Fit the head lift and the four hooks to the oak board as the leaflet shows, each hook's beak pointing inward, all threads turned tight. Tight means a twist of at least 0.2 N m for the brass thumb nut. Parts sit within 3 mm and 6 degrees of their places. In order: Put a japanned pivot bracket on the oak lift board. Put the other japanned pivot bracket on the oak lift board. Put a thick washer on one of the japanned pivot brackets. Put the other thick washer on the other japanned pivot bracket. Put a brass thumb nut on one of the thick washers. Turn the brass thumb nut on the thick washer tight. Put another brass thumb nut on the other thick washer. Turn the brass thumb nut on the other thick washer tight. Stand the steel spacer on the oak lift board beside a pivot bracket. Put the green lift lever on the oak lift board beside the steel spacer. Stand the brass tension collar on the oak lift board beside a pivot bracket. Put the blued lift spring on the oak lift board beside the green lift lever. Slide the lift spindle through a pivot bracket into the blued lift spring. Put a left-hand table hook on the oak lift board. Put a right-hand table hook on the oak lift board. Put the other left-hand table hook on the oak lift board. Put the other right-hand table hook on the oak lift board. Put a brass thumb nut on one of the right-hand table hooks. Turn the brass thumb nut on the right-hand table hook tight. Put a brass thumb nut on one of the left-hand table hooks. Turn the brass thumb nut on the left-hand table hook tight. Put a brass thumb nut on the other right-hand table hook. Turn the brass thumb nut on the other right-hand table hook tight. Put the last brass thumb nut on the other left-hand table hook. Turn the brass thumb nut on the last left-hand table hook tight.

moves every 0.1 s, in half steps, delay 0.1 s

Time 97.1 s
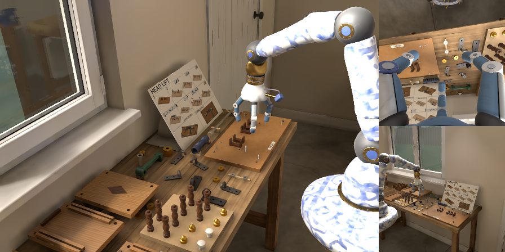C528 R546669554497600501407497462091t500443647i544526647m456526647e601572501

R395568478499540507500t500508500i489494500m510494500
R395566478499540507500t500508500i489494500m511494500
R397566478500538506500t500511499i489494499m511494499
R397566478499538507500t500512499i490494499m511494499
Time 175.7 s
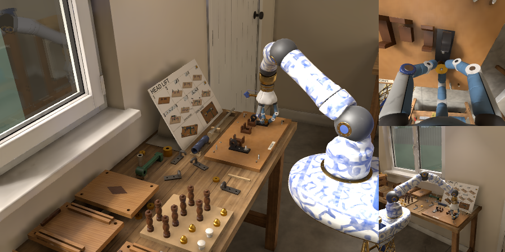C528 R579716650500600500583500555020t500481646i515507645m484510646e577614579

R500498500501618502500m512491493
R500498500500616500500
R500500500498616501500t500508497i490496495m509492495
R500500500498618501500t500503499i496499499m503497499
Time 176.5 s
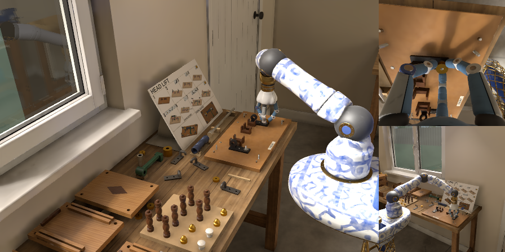C528 R579716650499600500564501423023t500481646i517508646m483512646e569620576

R500498500502384499500
R500500500502384499500i500500499m500500499
R500502500500384500500
R499502498500384500500i501501500
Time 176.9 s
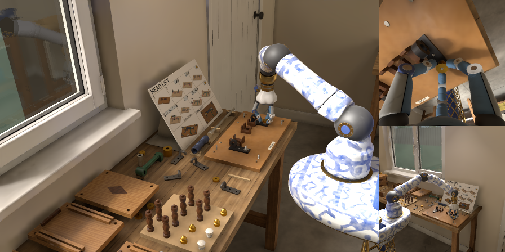C528 R579715650500600500599500487025t500479646i518509646m482511646e573616577

R498502501502384499500t500502501i499501502m501499501
R500500500502384499500t500504500i498500501m502498501
R500500500500400500500i497499501
R501500502500482500500i497499499m503498499
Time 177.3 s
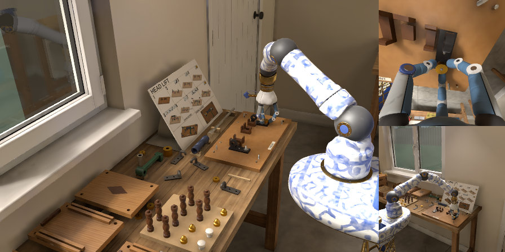C528 R579716650500600501564499577024t500480647i517510647m482511647e579612579

R501500502500570500500t500506497i492496496m509496495
R500500500498610501500t500511495i488493493m513493493e470520492
R500500500498616501500t500512494i487493492m514492492
R500498500500616500500t500511495m513492493
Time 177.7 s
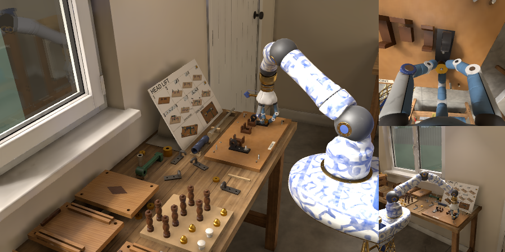C528 R579716650500600500577500564021t500481646i515508646m484510646e577614579

R500498500500616500500i488493493
R500498500500616500500
R500498500500618500500t500508496i491494495m510494495
R500498500500616500500t500503499i497498499m503498499
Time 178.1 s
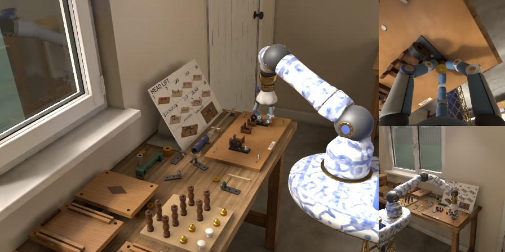C528 R579716650500600500595500470020t500482646i515509645m484510646e572618577

R500498500498600501500t500499500i500501500m499500500
R501496502500518500500t500499500i500501500m499500500e494506500
R500494500500430500500t500498500i501501500m498500500
R500494500500392500500
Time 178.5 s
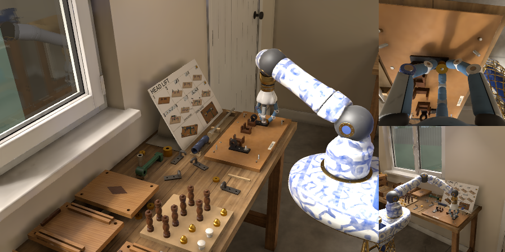C528 R579716650500600500564500423023t500481646i516510646m482511646e569621576

R500498500502384499500i501500499
R498500501502382499500t500499500i501500499
R500502500500382500500t500499500i502501500
R500502500500384500500t500499500e522486508
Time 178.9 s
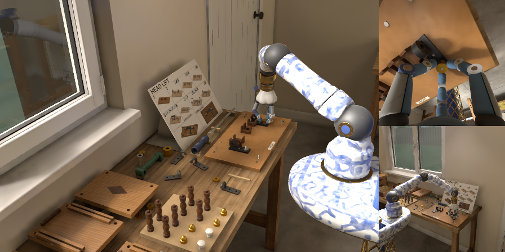C528 R579715650500600500599500487025t500479646i517510646m482511646e573616578

R500502500500384500500t500502500i500499501m502499500
R500502500500384500500t500504500i498498501m504497500
R500500500500400500500i497498500
R500498500500482500500t500501500i498499499m502499499
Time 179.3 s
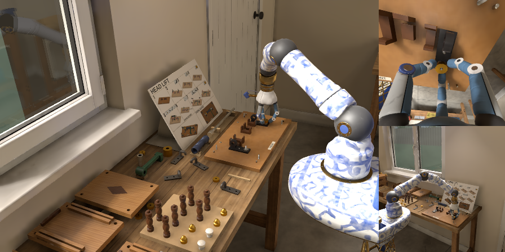C528 R579716650500600500564500577025t500480646i518510647m482510647e579613580

R500500500500570500500t500505497i493496496m507496496
R500500500500610500500t500510495i488494494m513493493
R500500500500618500500t500511495i488493494m513491493
R500500500501616502500i489494494m512491493e471520490
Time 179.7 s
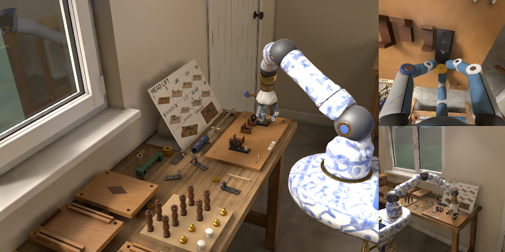C528 R579716650500600500583500555020t500482646i515509645m485510646e577614579

R500498500501616502500
R500498500498616501500m511490493
R500498500498616501500t500507497i493495496m509493495
R500498500500616500500t500502499i497498499m503497499
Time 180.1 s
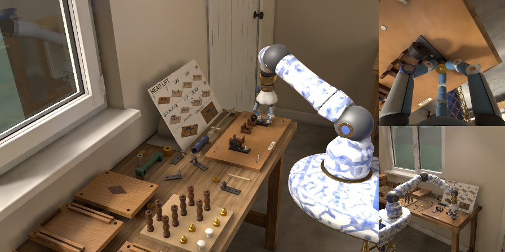C528 R579716650500600500595500470019t500482646i514509645m485510646e572618577

R498498501500608500500t500499500i501500500m500501500
R498500501500568500500t500499500i501501500m499500500
R500500500t500498500m498500500
Rt500498500i500501500
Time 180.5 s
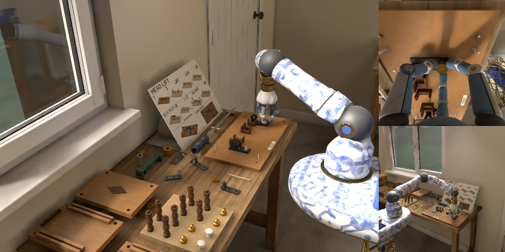C528 R579716650500600501551501414023t500481646i516510646m484513647e568621576

R500500500500500500500m499499499
hold
R500500500500492500500m500499499
R500496500500450500500e503496500
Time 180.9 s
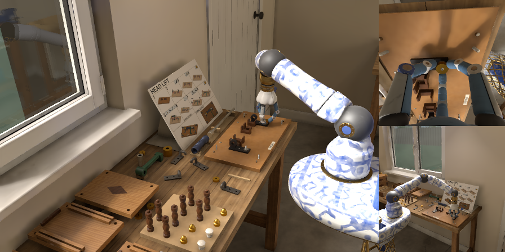C528 R579716650500600501550501413025t500479646i517510646m482512646e568621576

R500494500500406500500i500500499
R500496500500388500500
R500498500502384499500i500499499
R500500500502384499500
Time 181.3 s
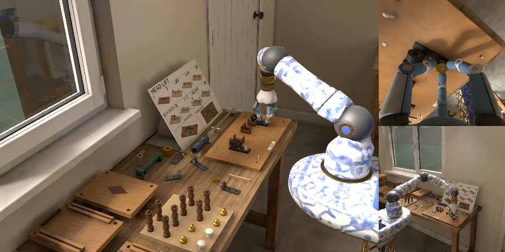C528 R579715650500600500594500466025t500479646i516511645m482512646e571619577

R500502500500384500500
R500502500500384500500
R500502500502384499500t500501501i501500502m500499501
R500500500502384499500t500503501i499499502m502498501e521486506
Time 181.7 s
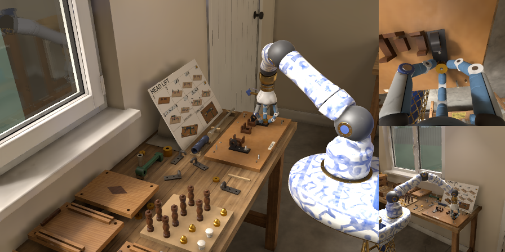C528 R579716650500600500586500551025t500479646i517510645m482512646e576614579

R500500500500400500500t500504501m498500501
R500500500498482501500t500502499i498499499m502498499
R501500502498570501500t500506497i493496496m508495496
R501500502500610500500t500510494i489493493m513492493
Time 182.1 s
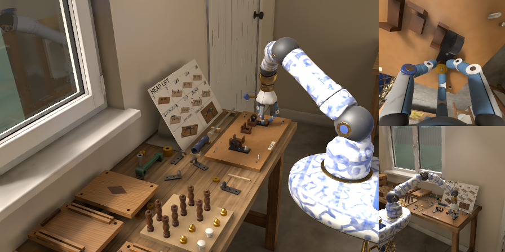C528 R579716650500600500561500579023t500481647i516509646m483510646e579612580

R500500500500618500500t500511494i487493493m513492493
R500498500500618500500
R500498500500616500500t500510496i488495494
R500498500500616500500m512491494e472522492
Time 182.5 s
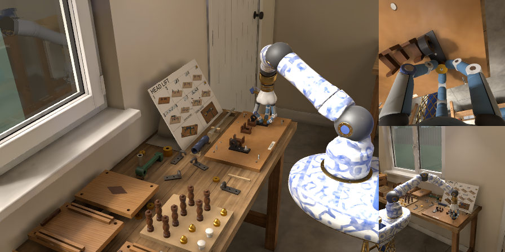C528 R579716650500600500599500514019t500482645i515507645m484510645e574616578

R500498500498616501500t500507497i491496496m509493495
R500498500498616501500t500502499i497499499m503498499
R499498498500600500500t500499500i501500500m499500500
R499496498502518499500t500498500m499500500
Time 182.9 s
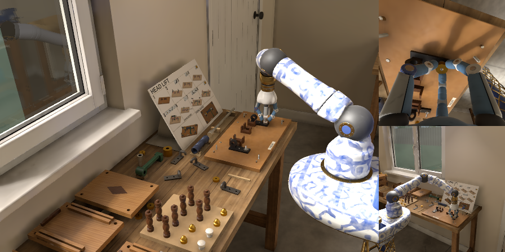C528 R579716650500600500566500425021t500482646i516508646m484511646e569620577

R500494500502430499500i501500500m498500500
R500496500500390500500i500500499e517482504
R500498500500384500500
R500500500500384500500
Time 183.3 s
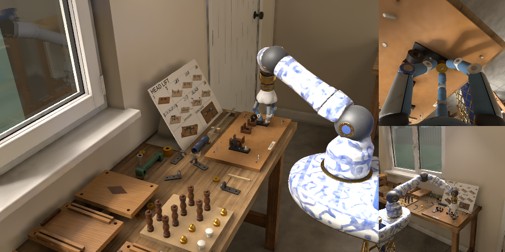C528 R579715650500600500589500455024t500480646i517509645m482511646e570618577

R500502500500384500500
R500502500502382499500m501500500
R500502500502384499500t500498501i500502502m501499501
R500500500500384500500i498500502m499500501
